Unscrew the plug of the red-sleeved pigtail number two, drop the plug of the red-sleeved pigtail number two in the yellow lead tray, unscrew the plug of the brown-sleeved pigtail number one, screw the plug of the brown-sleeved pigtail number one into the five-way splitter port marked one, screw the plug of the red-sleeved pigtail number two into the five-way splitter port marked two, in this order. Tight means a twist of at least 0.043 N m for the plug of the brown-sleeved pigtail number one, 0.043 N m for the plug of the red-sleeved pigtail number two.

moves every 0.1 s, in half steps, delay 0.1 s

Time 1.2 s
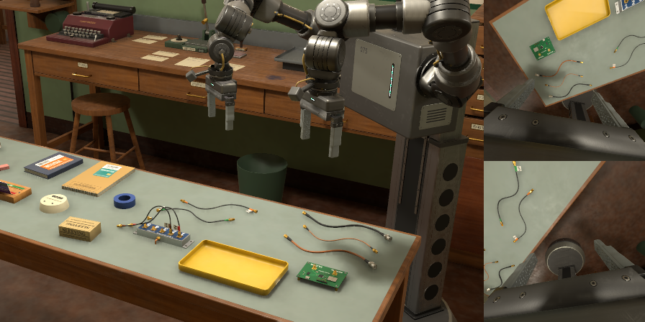C523 R486667701500600500456500590110e503587759 L545645602500600500456500590110e608567604

hold
R500504500 L500504500
R500514500e500516500 L500514500e500516500
R500530500e500532500 L500530500e500532500
R500546500e500546500 L500546500e500546500
R500556500e498552500 L500556500e501552496
R500558500e498552500 L500558500e501552496
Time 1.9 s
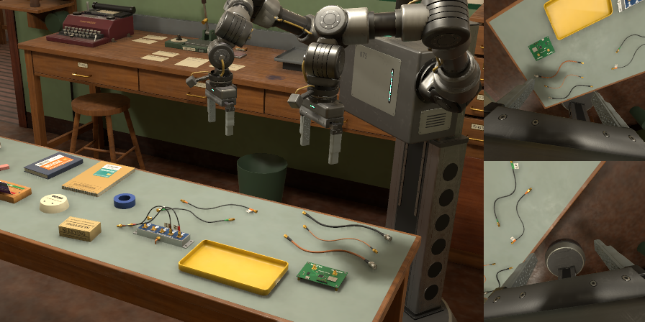C523 R486672701500600500456500590110e503592759 L545650602500600500456500590110e608572604

R500554500e498552500 L500554500e501550496
R500546500e500548500 L500546500e500546500
R502544500e500546500 L502544500e500546500
R500544500e500544502 L500544500e500546500
R500544500e500544500 L500544502e500544500
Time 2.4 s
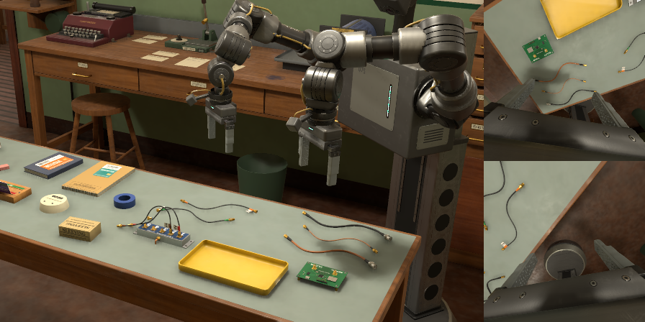C523 R486685700500600500456500590110e502605759 L545663602500600500456500590110e608584603

R500544502e500544500 L500544500e500544500
R500542500e500542500 L500542500e502542502
R500534500e502538500 L500534500e501540504
R500520500e504528501 L500520502e501528506
Re502514500
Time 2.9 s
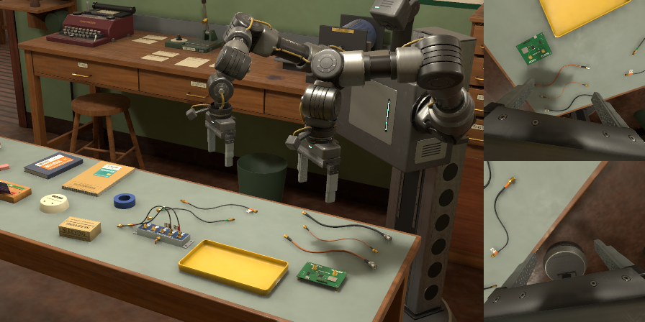C523 R486695700500600500456500590110e502615759 L545673602500600500456500590110e608595604

hold
L502500500
hold
hold
L453508500496512511487
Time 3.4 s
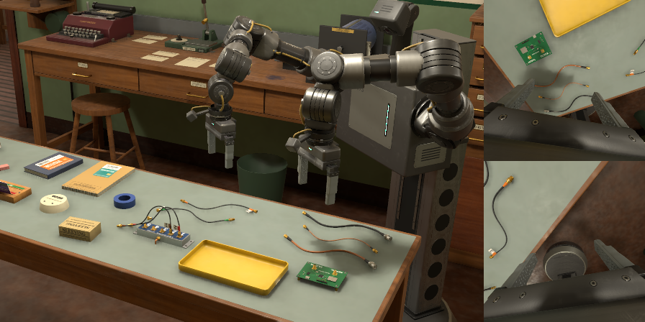C523 R486696701500600500456500590110e503617759 L545674603500600500456500590110e608597604

L407516503494522521474
R500502500 L376520505492530529500
L372520506492530529469e446538503
L374518504491530531500
L378520505491530531488
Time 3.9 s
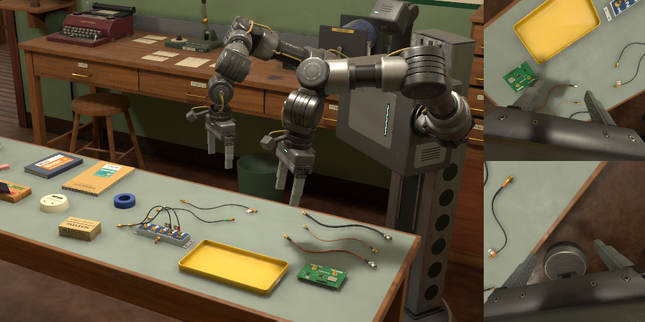C523 R486696701500600500456500590110e503617759 L525677603484599497472498596073e599601605

L386524507494532529500
L392528510498534528490
L396530509501534527500
L400532508501534527489e461548502
L402532508501536527500e458550507
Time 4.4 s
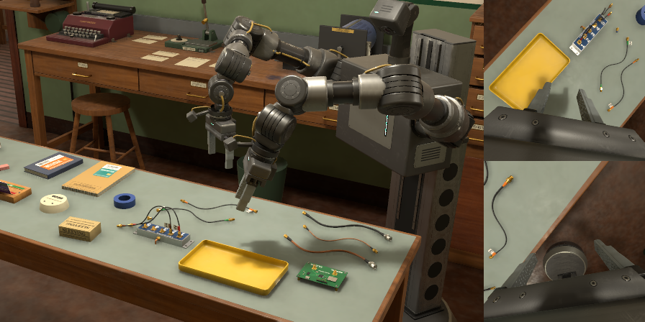C523 R486696700500600500456500590110e503617759 L496684605460592502501498600044e585614607

L404530511503536525490
L404530511503536525500
L408530509503532525500
L440520506500522518500
L473508503
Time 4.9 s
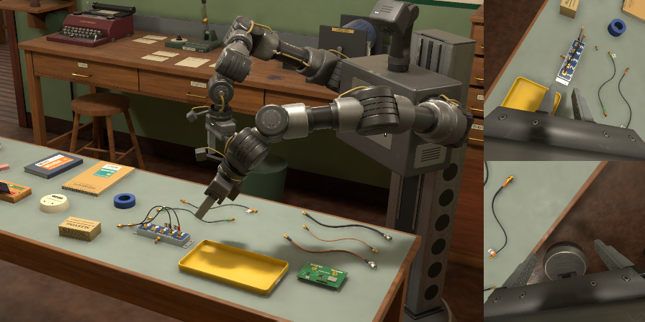C523 R486696700500600500456500590110e503617759 L475691606447583516528499596030e576626610

hold
hold
hold
L487520505504510509497
L476538509509522516495
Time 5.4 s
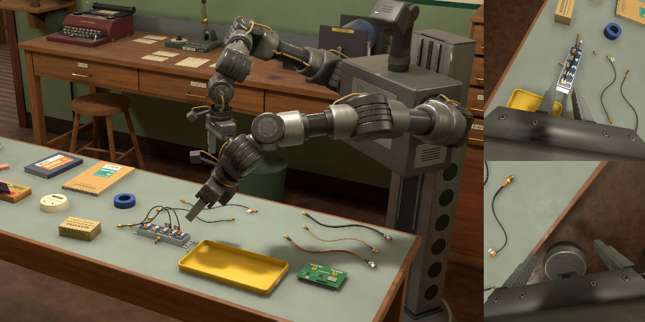C523 R486696700500600500456500590110e503617759 L472692607444581518532501595030e574629611

L472550508512526519500
L472544508510524519496
L478536510507520516500
L479528512504518511495
L481524510505516507500
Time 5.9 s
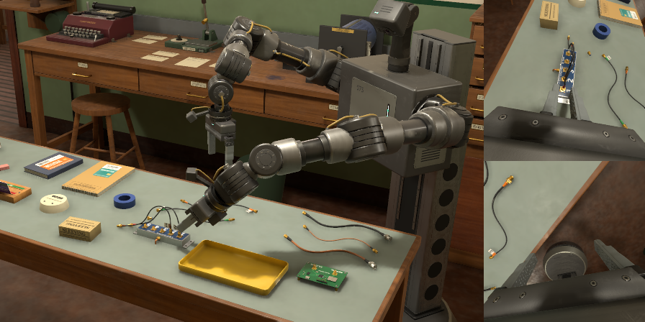C523 R486696700500600500456500590110e503617759 L465703609439571536550499587016e569645611

L483522511503514505500
L491516506
hold
hold
hold
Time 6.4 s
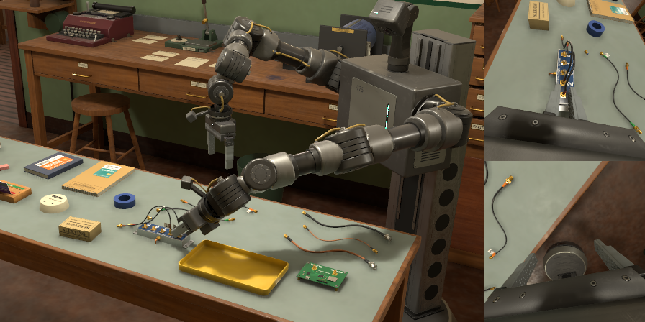C523 R486696700500600500456500590110e503617759 L462706611440568542557500582016e566652615

hold
L498500500500502500500
L498500500500502502484
L498502502
hold
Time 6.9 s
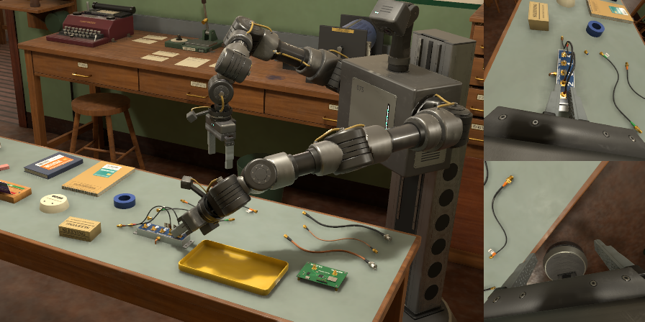C523 R486696700500600500456500590110e503617759 L462706610440568542557500582013e565652616

hold
hold
hold
L498502500500490500500
L498502500500478500500
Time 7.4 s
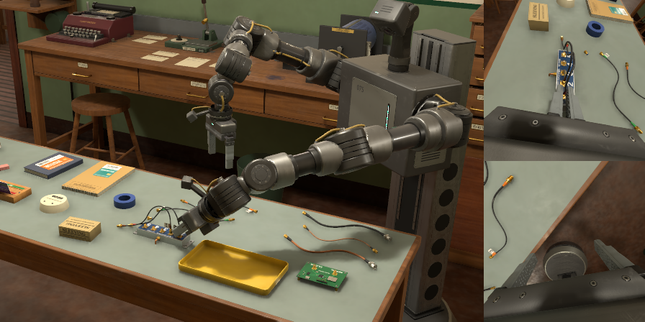C523 R487696700500600500456500590110e503617759 L462706611440568542557500582007e565652616

L498502498500464500500
L498502498500454498500e537466459
L499502496500440498500
L499500496502432498500
L501500496502428500500e504478499
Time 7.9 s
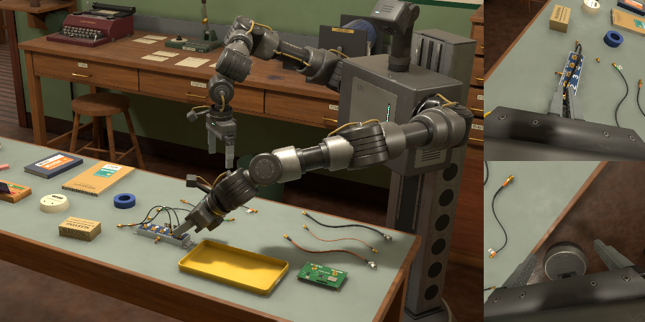C523 R487696701500600500456500590110e503617759 L462706610430568520528501596007e573645607

L501500496502428500500
L500500498502436500500
L500500500502444500500
L500500500502458500500
L500500502502468500500
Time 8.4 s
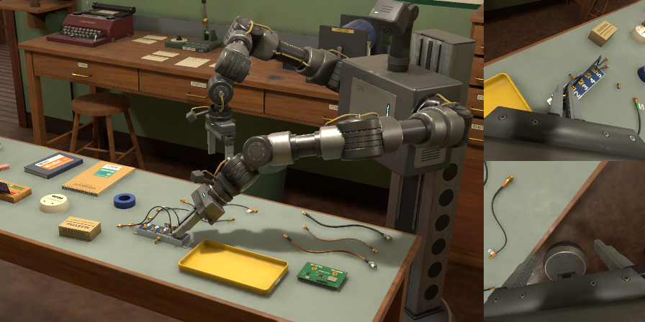C523 R486696701500600500456500590110e503617759 L462706609430568479472501596007e570642611

L500500502502482498500
hold
hold
L502500502
hold
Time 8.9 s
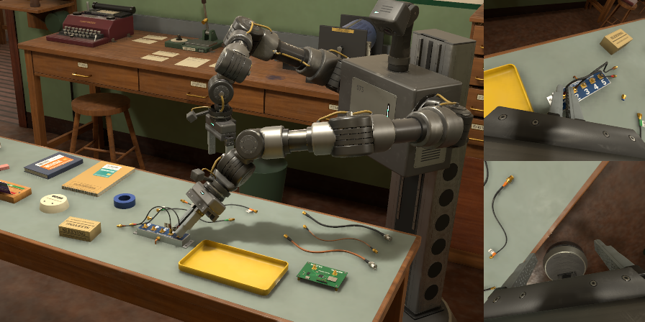C523 R486696700500600500456500590110e503617759 L462706609434568469457500590007e566642616

hold
hold
hold
hold
L502502502502500500510
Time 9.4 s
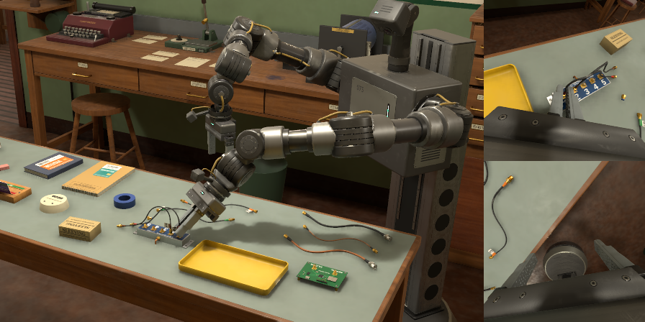C523 R486696700500600500456500590110e503617759 L462706609434568469457500590007e566642616

L502502502502504500508
L501502504500520500500
L500500502500540500500e528496463
L500502502500568498500
L499500504500590498500
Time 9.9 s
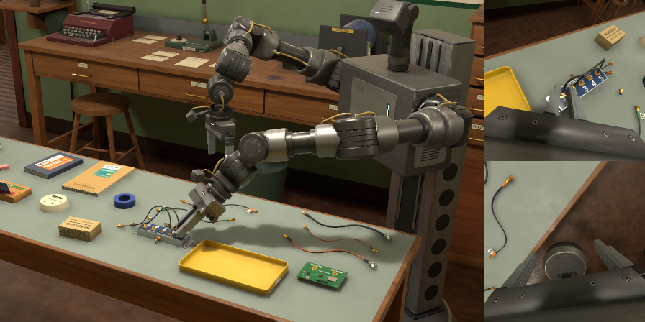C523 R486696701500600500456500590110e503617759 L462707609430568477469500595015e569642612

L501498504500598500500
L501500506502598502500
L501498504502584502500
L501498504502568502485
L502496502500540500500
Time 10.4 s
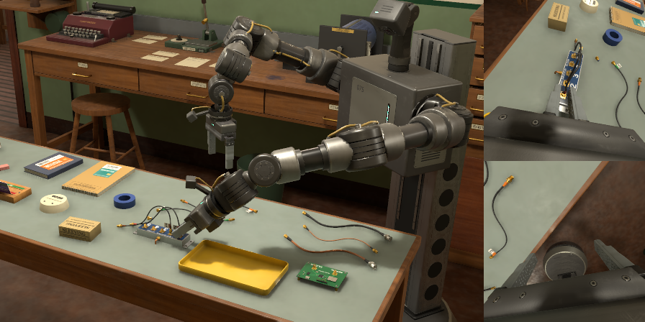C523 R486696700500600500456500590110e503617759 L462707610435568534546500589015e568650612

hold
L500498500500488500500
R502498500 L498498498500464502500
L498500498500440500500
L499498496500424500500
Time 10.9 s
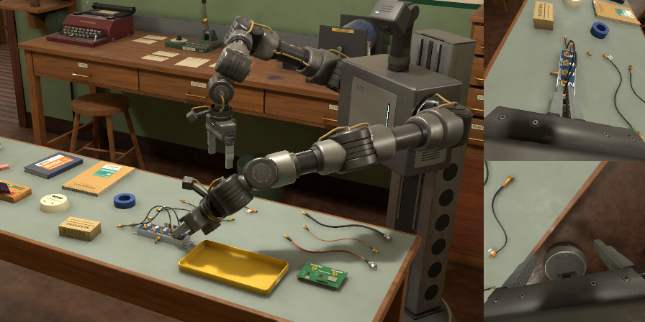C523 R487696700500600500456500590110e503617759 L462707610434568532544500590007e571648609

L501498496502410498500e523476476
L501498494502404500500
L503498496502410500500
L502498498502428500500e461494551
L502498500502454500510
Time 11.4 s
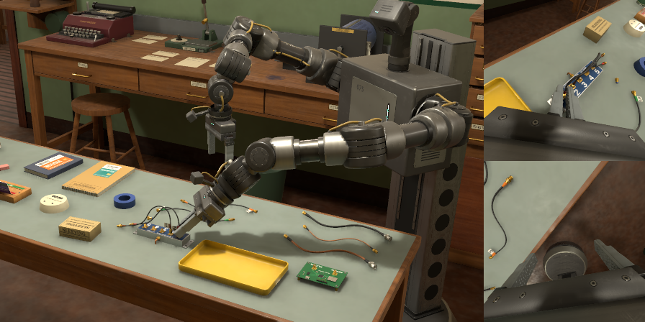C523 R486696701500600500456500590110e502617759 L462707609429568483478501597007e571645609

R502498500 L502498502502478500508
L502498502502504500500
L500498502502528500500
L500500502502554500500
R500500498 L499502504502580500500e541506449
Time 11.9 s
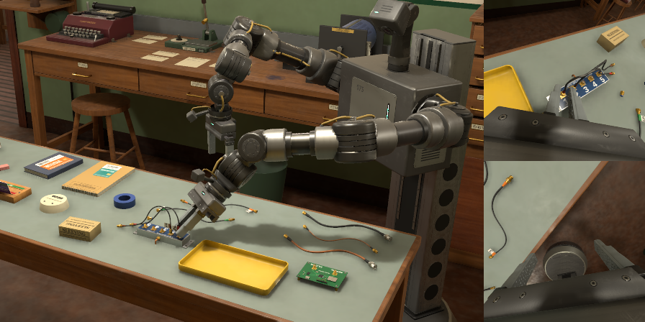C523 R486696701500600500456500590110e502617759 L462706609431568477468500595015e570645610

L501502504500594500500
L501498506500598500500
L501500506500590500500
L501500506502576502500
R500500502 L501498504502554502485
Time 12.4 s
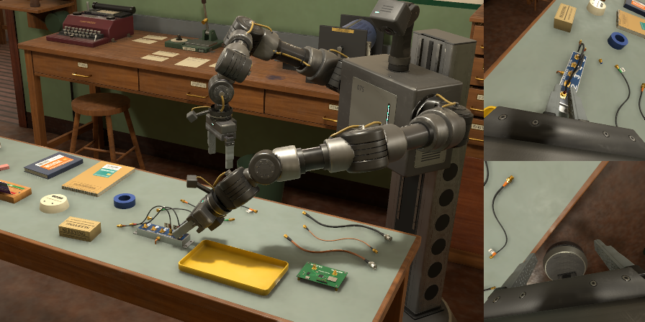C523 R486696700500600500456500590110e503617759 L462707610434569530541500591015e569649611

L504496503500530500500
L502496502500504500500
L500500500500478500500
L498500498502456500500
L499500496500436500500
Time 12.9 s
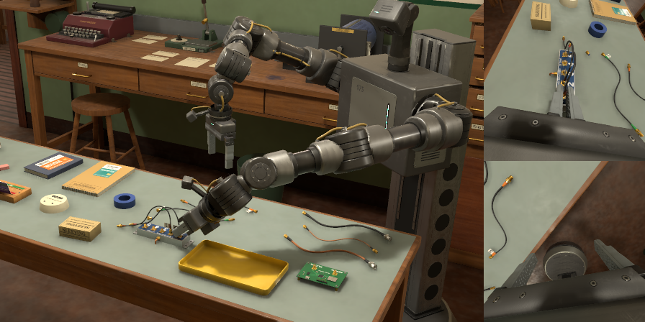C523 R487696701500600500456500590110e503617759 L462707610436568536549500587007e569650611

R498502500 L501500496500422498500e542484454
L501500494500410498500
L501500494502404500500e483486521
L503500496502414500500
L502500498502434500510
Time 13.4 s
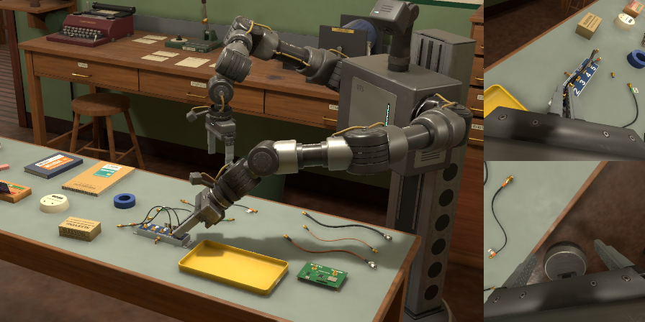C523 R486696701500600500456500590110e503617759 L462707609428568484480501598007e571647609

R500498500 L502500500504462501508
hold
L500500500502512500500
L500500502500534500500
L500500502500562498500
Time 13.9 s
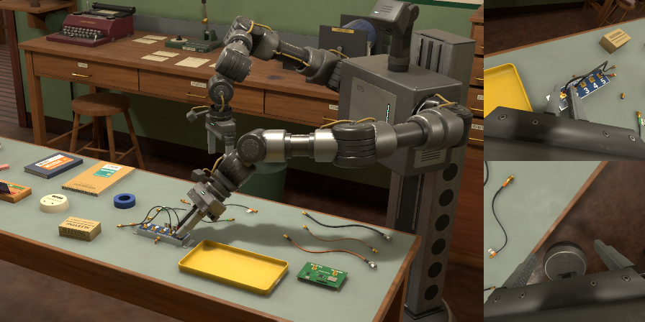C523 R486696701500600500456500590110e503617759 L462707609432568473463500593015e569647611

L501500506500586500500e540500453
L501500506500598500500
L501500506500598500500
R500502500 L501500506502586500500
L501498504502570502500
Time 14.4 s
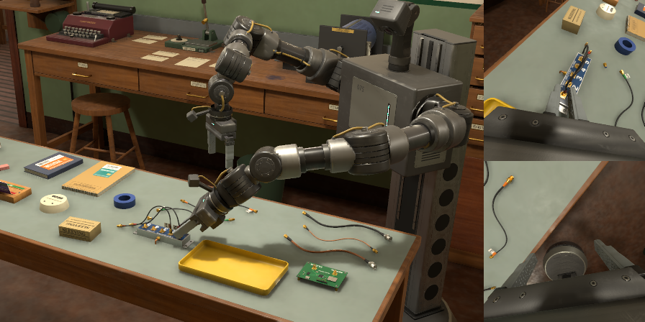C523 R487696700500600500456500590110e502617759 L462707610430569518525500597015e573648606

L503496505502546502485
L503496505500522500500
L502500502500496500500
L498500500500472500500
L498500498500450500500
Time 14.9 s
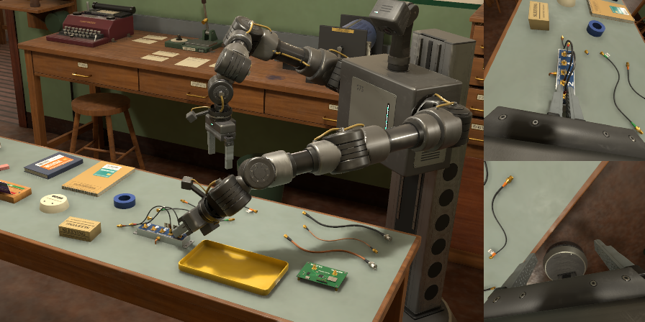C523 R486696700500600500456500590110e502617759 L462707610439568540555500583007e565652616

L499500496500430498500e554484438
L501500496500418498500
L501500496502408500500
L501498496502406500500e476492528
L500498498504420501500
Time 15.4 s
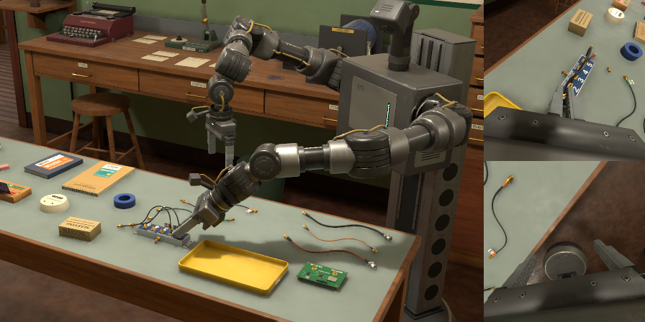C523 R486696701500600500456500590110e502617759 L462707609427568499499501600007e574649605

L502498500502442500500
L502498502502468500500
R502498500 L502498502
hold
L502498502502500500500
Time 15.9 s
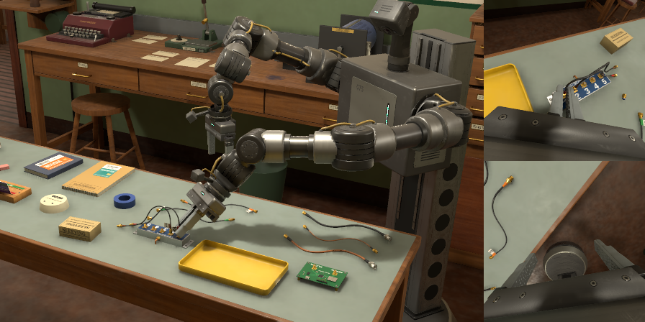C523 R486696700500600500456500590110e502617759 L462707609434568468457501590007e567649613

hold
hold
hold
hold
hold
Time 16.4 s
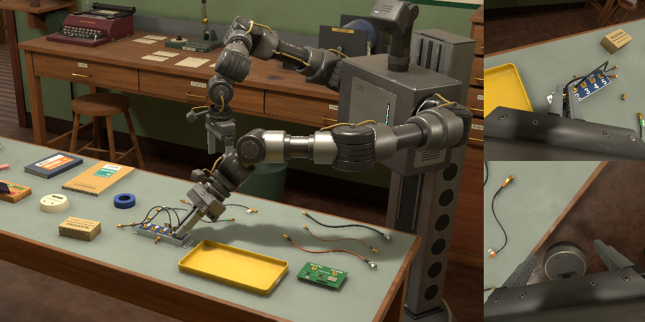C523 R486696700500600500456500590110e502617759 L462707609434568469457500590007e567649613

hold
hold
hold
hold
L502498502500502500510
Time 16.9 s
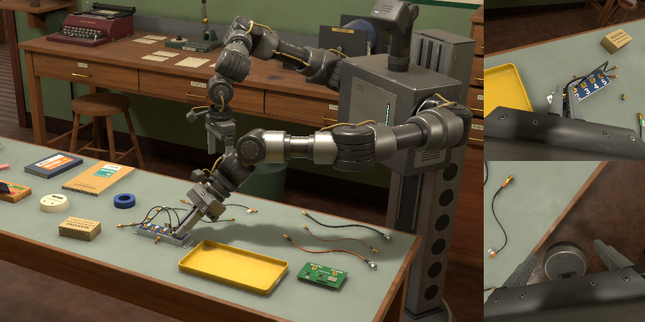C523 R486696700500600500456500590110e502617759 L462707609434568469457500590007e567649613

L502498502500504500508
L501498504500520500500
L500498502500540500500
L500500502502566498500e542496454
L500502502502588498500
